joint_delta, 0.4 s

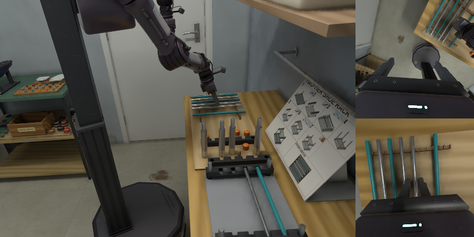R joints 27 2 -58 55 -8 -64 86, 511 -4 60, 32 -13 -94, -39 -92 0, 23. L joints 105 61 -118 125 -74 -2 152, 371 244 334, 0 0 -100, 0 -100 0, 110. Torso joints 945. Base. Camera -85 -1015 634, 30 81 -49, 92 -39 -8

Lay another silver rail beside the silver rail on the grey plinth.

R509476491433516539498500 B500500500
